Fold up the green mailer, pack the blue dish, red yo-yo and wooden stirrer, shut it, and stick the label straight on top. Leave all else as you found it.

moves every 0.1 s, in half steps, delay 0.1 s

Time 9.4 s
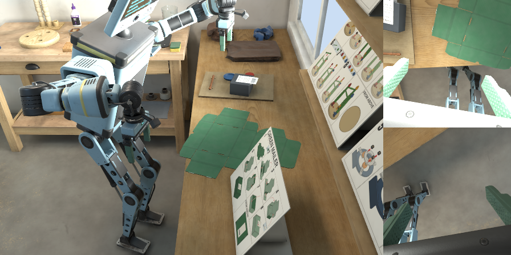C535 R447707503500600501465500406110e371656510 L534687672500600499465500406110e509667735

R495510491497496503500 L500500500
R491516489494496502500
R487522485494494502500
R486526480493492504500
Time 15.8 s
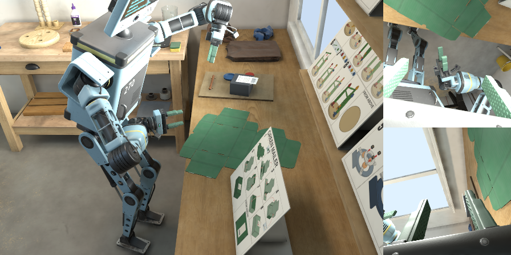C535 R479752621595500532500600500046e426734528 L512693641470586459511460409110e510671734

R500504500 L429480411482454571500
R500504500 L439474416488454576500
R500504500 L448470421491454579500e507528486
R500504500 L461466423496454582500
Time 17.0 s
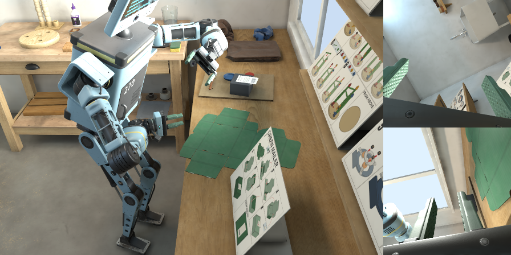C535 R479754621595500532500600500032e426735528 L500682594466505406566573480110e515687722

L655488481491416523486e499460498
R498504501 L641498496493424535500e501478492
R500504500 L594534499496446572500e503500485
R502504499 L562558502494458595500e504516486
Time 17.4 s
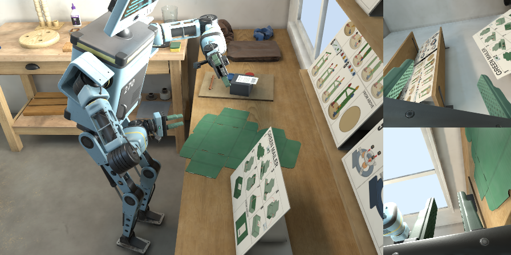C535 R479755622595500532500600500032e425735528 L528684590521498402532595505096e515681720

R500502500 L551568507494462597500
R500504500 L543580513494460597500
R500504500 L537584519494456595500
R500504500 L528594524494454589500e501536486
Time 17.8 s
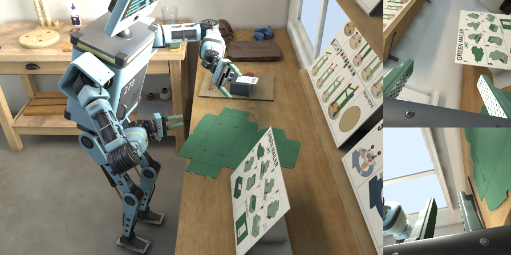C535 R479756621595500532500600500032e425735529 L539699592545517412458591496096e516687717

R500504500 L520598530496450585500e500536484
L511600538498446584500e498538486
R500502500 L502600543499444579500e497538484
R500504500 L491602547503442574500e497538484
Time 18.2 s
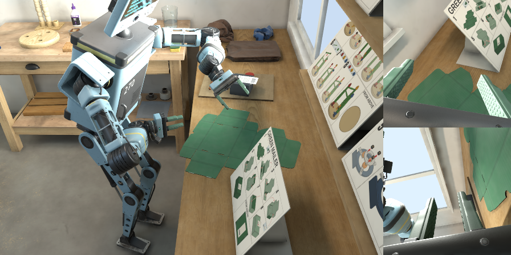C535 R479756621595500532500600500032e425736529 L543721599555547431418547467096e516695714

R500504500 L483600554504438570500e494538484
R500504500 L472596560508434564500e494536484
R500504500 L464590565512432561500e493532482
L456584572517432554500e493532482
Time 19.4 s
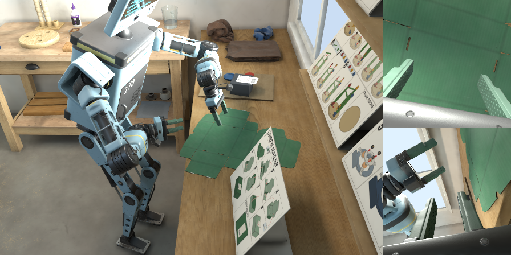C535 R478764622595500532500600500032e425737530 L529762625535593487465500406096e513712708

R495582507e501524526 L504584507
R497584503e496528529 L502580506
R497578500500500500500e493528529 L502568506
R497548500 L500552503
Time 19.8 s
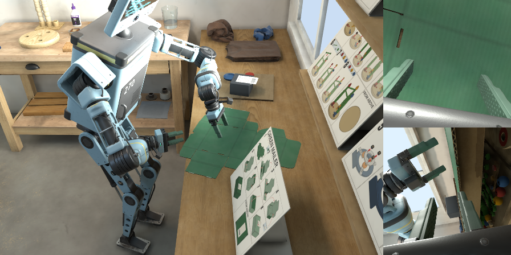C535 R478782623594500533500600500032e423744536 L530780627535593487465501406096e510720710

R498516501 L500534500
R500502500 L497518500498500501500
L493518501
L480518501
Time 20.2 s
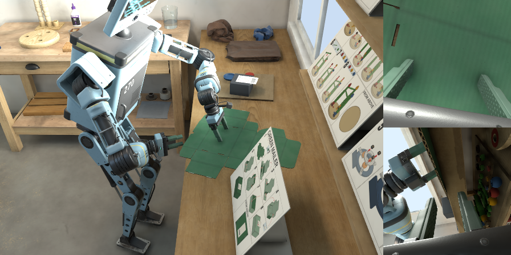C535 R477786623594500533500600500032e423746538 L530785627536592487465501406096e508723710

L466518503e497508505
L454518505
L453518506
L453518506
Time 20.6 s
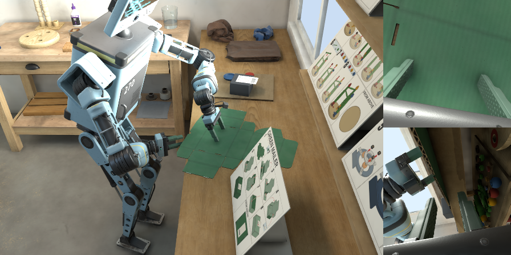C535 R477786623594500533500600500032e423746538 L525785627537592487465501406096e508724710

L457514505
L469494503
L483466504
L498426501e517464504
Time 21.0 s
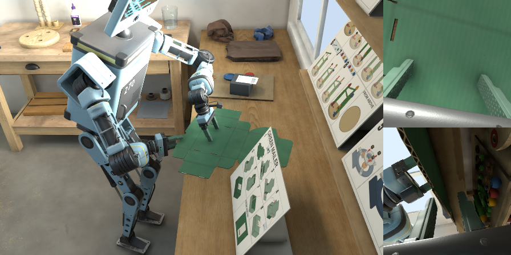C535 R477786623594500533500600500032e423746538 L518784628535593487465501406096e507725710

L501402502e521450500
L500392500500500500500e521450497
L500398500e518454493
L500438500
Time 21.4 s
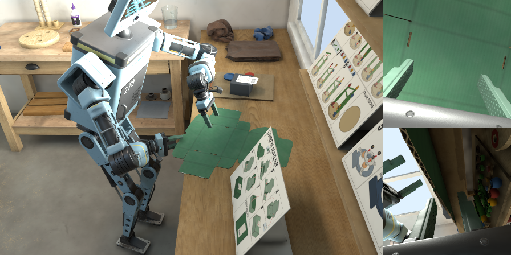C535 R478786623594500533500600500032e423746538 L518765628535593486465500406096e511716711

L500480500
hold
hold
R513500497500498500488 L500500500
R523500493500496500468
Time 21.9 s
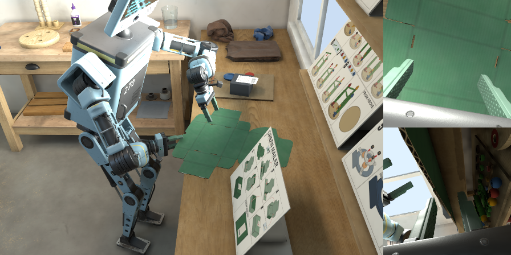C535 R477786623594500533500600500032e423746538 L518757628535593487465500406096e513713710

R518500493
hold
hold
R500500497 L503500503498500504460
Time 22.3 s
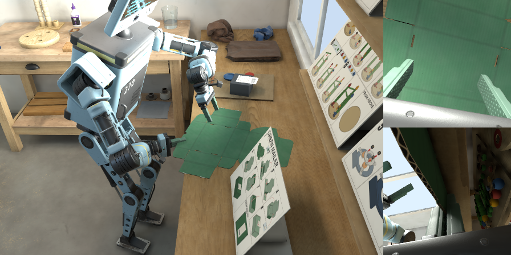C535 R481785622594499535500600500003e424744537 L518756628535593487465500406096e513713710

R500482497 L520494514485504516460
R499460496502498499500 L537488529471508530460
R495450488509490495500 L545482538463508537500
R489450475515480490500e499456456 L548480538460508539500
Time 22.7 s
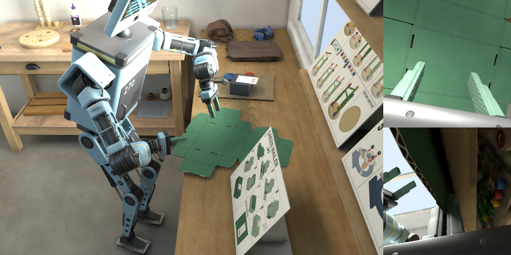C535 R481781621594500535500600501003e424742535 L522755631523594475463485408058e511713721

R486454462520476486500e491454452 L548478535460508537500
R486458459521476485500e472464455 L548476535460508537500
R485462460521476485500e465472462 L547474536461508538500
R486466462520478486500e466478469 L547474539461508538500
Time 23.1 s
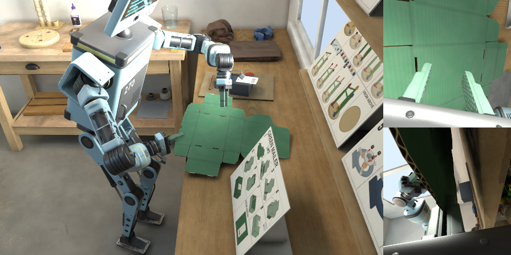C535 R478772615587489549505599513003e421733524 L531751639499587450466453418046e505713739

R492478475511488491500e477488483 L548474538460508537500
L549474539460508537500
R500498500 L549472539461510538500
R500500500502500499500 L548472541463510537500
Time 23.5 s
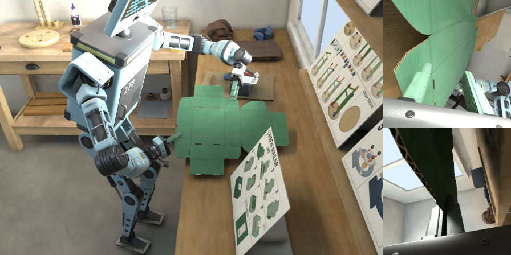C535 R476766609579477558510597524003e416729519 L543745649471560426482420442046e502716741

L544480539466508531500
R500500500500500497500 L538490536471506527500
L530514532475506524500
L516560531485504516500
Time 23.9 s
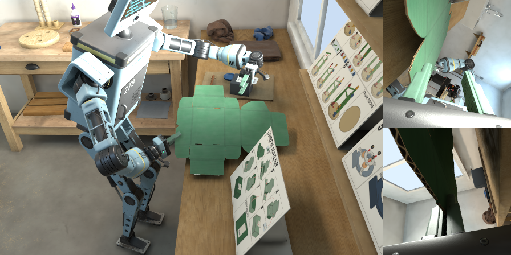C535 R476766609579477558510596525003e416729520 L552740657456533416499407464046e505720731

L496586514494502508500
L475568480
L462540449e482528507
L457524434e482526513
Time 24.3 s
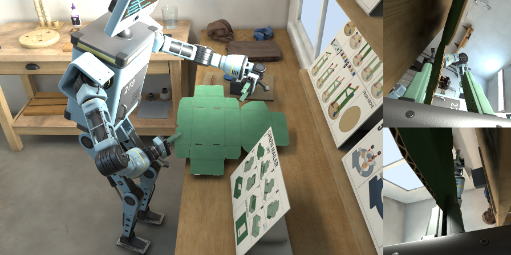C535 R476767609578477558510596525003e416730520 L553753661452519414508404475046e506725722

L457518431
L460518432
L468512444500500500460
L481506472500500500460
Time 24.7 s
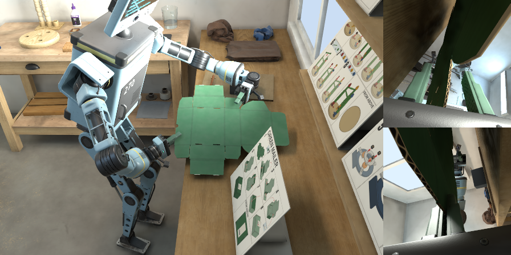C535 R476767609578477558510596525003e416730520 L543758645451519415507404474046e502731723

L494502492500500500461
hold
hold
hold
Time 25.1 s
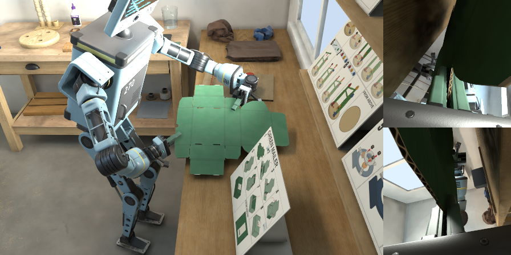C535 R476766609578477557510596525003e416729520 L541759641451519415507404474003e501732722

hold
hold
R500500500499500517500 L506506495496506483500
R503502500499498535500 L509512489490514467500
R504502499498498541500 L511514485489516459500
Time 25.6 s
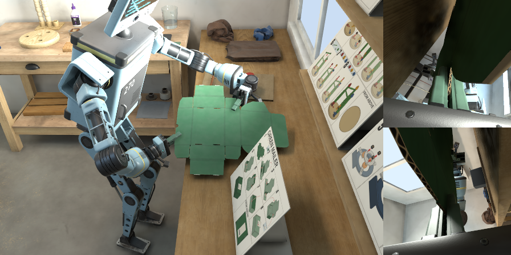C535 R476767609579481558505597524003e416728519 L541760641450521416502403475003e502732721

R506502500501498541500e496464480 L508514488488516458500
R508502503502498543500 L507514489488516458500
R511502504501500544500 L507514489486514456500
R511502504501500544500 L504516489485514458500
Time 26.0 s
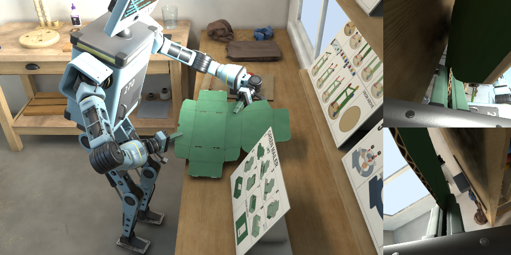C535 R477767609580508559474594523003e414721514 L543763638447529420470406485003e504729713

R514502504504500544500e529456491 L501514489485514458500e503498500
R517502504505502543500e544450496 L499514490485514458500e501500507
R518502506505502543500e551446501 L499514490482512457500e497506508
R520504502505502543500e551440504 L497516487481512459500e494510508
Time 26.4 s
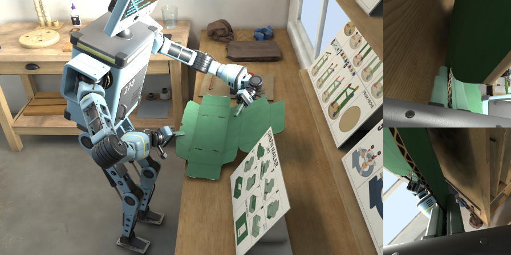C535 R479768610573533559445581523003e420711512 L544766636449538423441419499003e505729712

R524504498505502543500e552436508 L496514483479512460500
R525506489508504543500 L496516474479510460500
R527504482509504542500 L496514467478510461500
R527506479509504542500 L493514464478510461500
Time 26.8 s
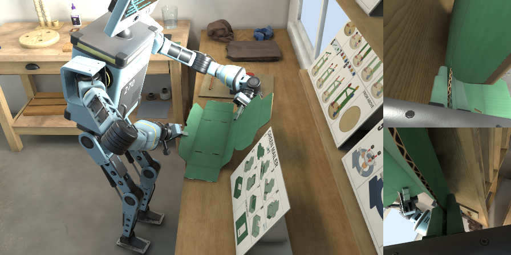C535 R483769608559555559422557525003e430697514 L544769633454544423420442514003e504730713

R529506478509506542500 L493516464476508463500
R530506483511508541500 L492516470475508464500
R531508487511508541500 L492516475475508464500
R533508493511508541500 L490514482475508464500
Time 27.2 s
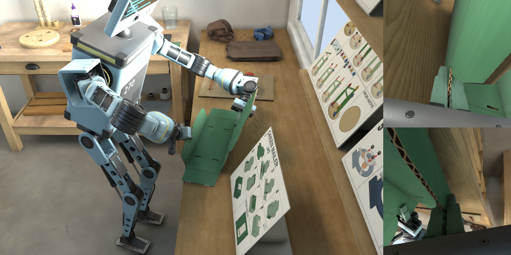C535 R488771603539569560408527529003e440680519 L544773626462546420408471527003e502734712

R533508498512508539500 L489514491476508465500
R534506500517506541500e542490543 L490508495483506480500
R533504496520504546500e535510535 L493502495
R532506491522502547500e530528529
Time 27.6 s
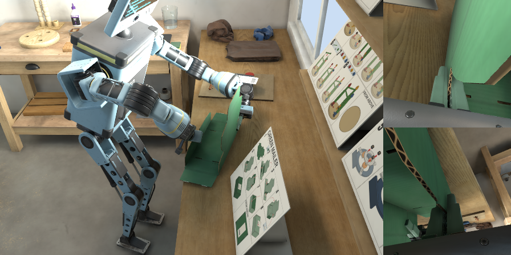C535 R493772602517574565406492533003e451671530 L543776625469544416406499534003e498739714

R532508491519502544527e527546522
R536504490512502527500e515546508
R542502488e504538499
R540516485e502540499
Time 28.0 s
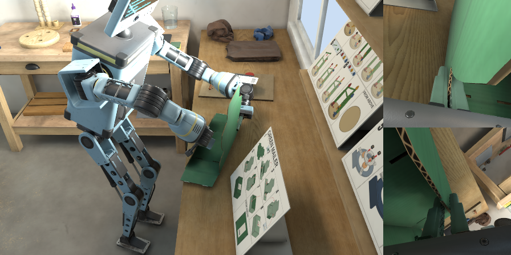C535 R499773600494568573414459531017e456678536 L543776624469543416406499534003e498739713

R535530486e503548500
R522526492
R506510498499502498524
R478480505497502497500e478484474
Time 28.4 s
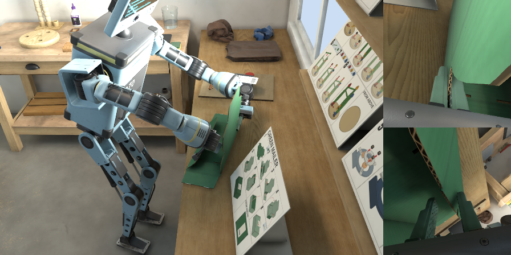C535 R506776597494567574414459531030e457686536 L543776624469545416406499534003e498739714

R453456506496502493500e452468446 L494498500
R446448489492502475500e426462426 L494494500
R447452466489502462500e406466417 L497490500
R451452452488502455500e394472422 L500486500
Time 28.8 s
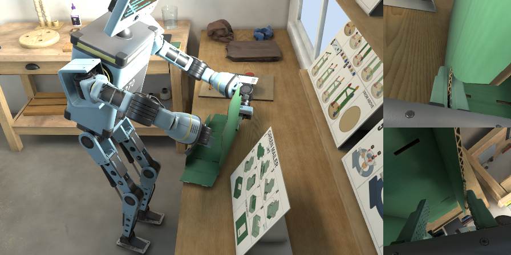C535 R497769597501570572411467533054e447680526 L542776624468542415406498535003e498739713

R460456447491502455500 L500486500
R487474435500504466500
R513496423507504481500
R531508416509506489500 L500506500
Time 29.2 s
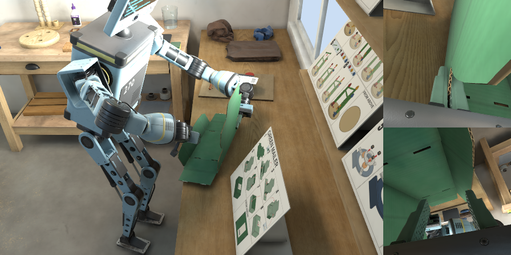C535 R490760585525569568407498536054e425677511 L542773624467543416406498535003e498738714

R539512417512506492500 L502510499
R540514421513506494500 L501512502
R537514426513506494500 L500512500
R524508454
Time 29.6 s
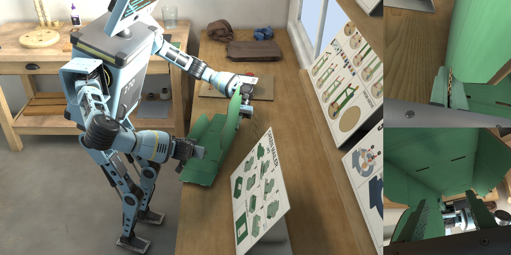C535 R498762568532561573408500540054e417689507 L542775624467543416406497535003e498738713

hold
R501498502502500499500
hold
hold
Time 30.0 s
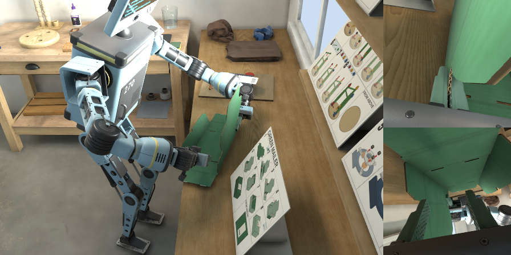C535 R501763562534557575409501541054e416693507 L542776624467543416406498535003e498739713

hold
hold
Re490518498
Re485532497
R499502498e483534499
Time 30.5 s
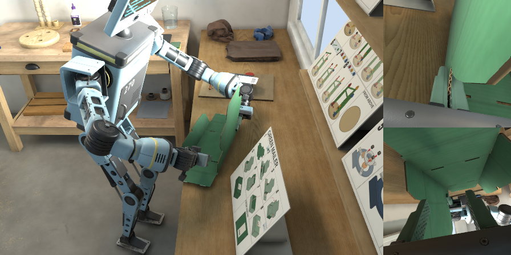C535 R501763562534557575409501541054e415695507 L542776624467543416406498535003e498739713

Re484530500
R499502498498500501500e486530502
Re487532503
Re488532505
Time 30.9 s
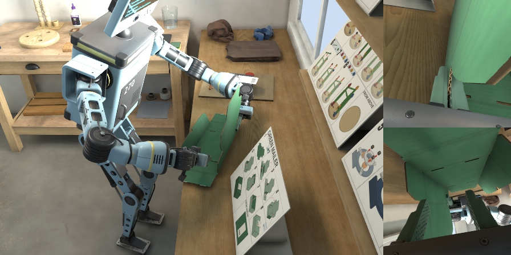C535 R501763562534557575409500541054e412702507 L542776624467543416406498535003e498739713

R500500500e488532505
Re490532506
Re490534506
Re489534509
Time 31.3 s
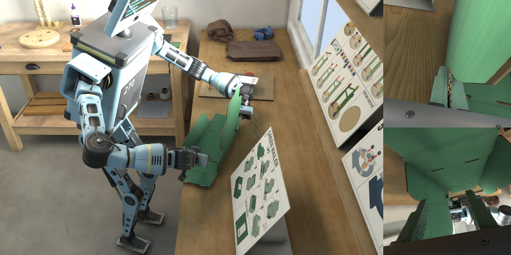C535 R501763562534557575409500541054e409709508 L542776624467543416406498535003e498739713

Re491536511
Re491534511
Re492536512 L500502500
Re493536514
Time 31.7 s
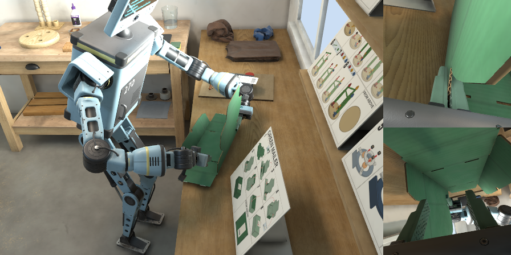C535 R501763562534557575409500541054e407716510 L542776624467543416406498535003e498739713

Re493538516
Re494538518
R500500500
hold
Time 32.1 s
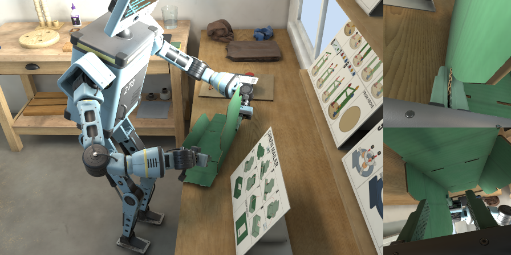C535 R501763562534557575409500541054e405724513 L542776624467543416406498535003e498739713

hold
hold
R523520478500500500490 L500504500
R548538454 L500508500
R557546446501500502500
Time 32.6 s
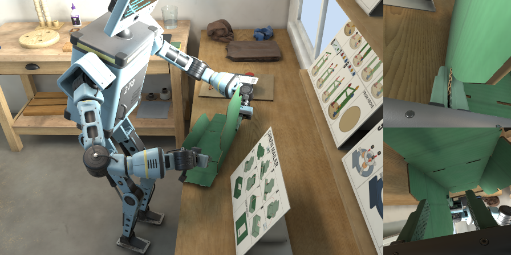C535 R503765560534557575409501541050e407726515 L542776624467543416406498535003e498739713

R556544458500500503500
R549534514501500504500
R539522567501504507460
R516512562500522506460
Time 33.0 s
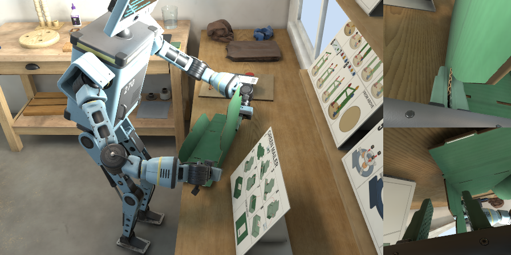C535 R515774554533557576409498541044e421729522 L542776624467543416406497535003e498739713

R495504531497542503470
R482502513497552500500
R483498511497552500500
R486498512498548501500e448494482
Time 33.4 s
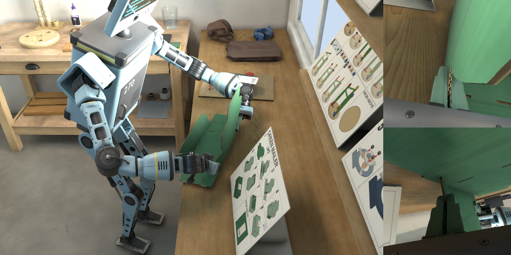C535 R515775564550559564423496563002e412731519 L542776624467543416406498535003e498739713

R489500512500542500500e459510495
R489500512500538500500e467522507
R492500515500536500500e471538522
R495502515501538502528e473556539
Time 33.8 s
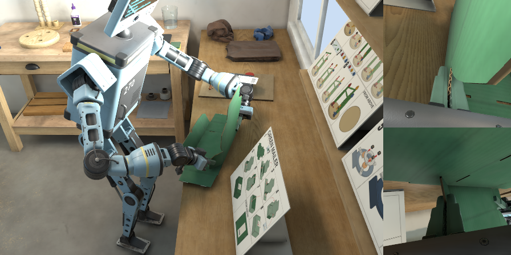C535 R512775567566559546445497583002e402732517 L542776624467543416406498535003e498739713

R496502511501528502500e480550538
R498500504501512502500
hold
R501502502500500500514
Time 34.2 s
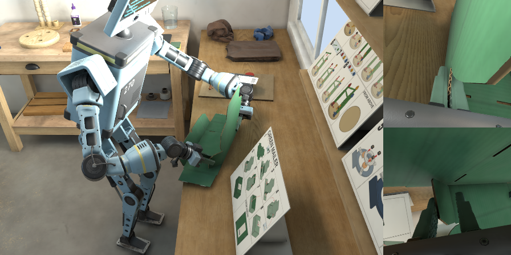C535 R511775569575560529466497594030e398741524 L542776624467542416406498535003e498739712

R498502523497498503500
R493500556494494508500
R497498579490488516500
R508500583488484523500
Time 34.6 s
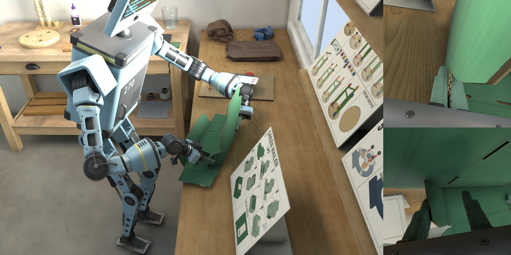C535 R510775572574561528465498594044e400743526 L542776624467542416406498535003e498739712

R523500573490480525500
R532500556491476521500
R540500537495480512500
R539502522498488507500
